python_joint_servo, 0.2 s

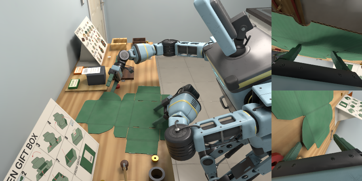R joints 105 45 -78 69 123 -51 21, 686 -223 60, 37 73 -58, 6 60 80, 109. L joints 106 14 -96 127 29 -101 101, 442 -10 18, 72 -10 -68, 13 99 0, 100. Torso joints 389. Base. Camera 521 814 729, 2 -83 -56, -100 1 -4
right.servo_j([1.838, 0.785, -1.365, 1.201, 2.151, -0.892, 0.373])
right.gripper.move(0.109)
left.servo_j([1.847, 0.243, -1.675, 2.211, 0.512, -1.771, 1.762])
left.gripper.move(0.100)
torso.move(0.389)
base.move(0.000, 0.000, 0.000)

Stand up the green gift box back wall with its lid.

right.servo_j([1.830, 0.773, -1.365, 1.183, 2.156, -0.898, 0.364])
right.gripper.move(0.110)
left.servo_j([1.832, 0.251, -1.688, 2.188, 0.521, -1.741, 1.754])
torso.move(0.388)
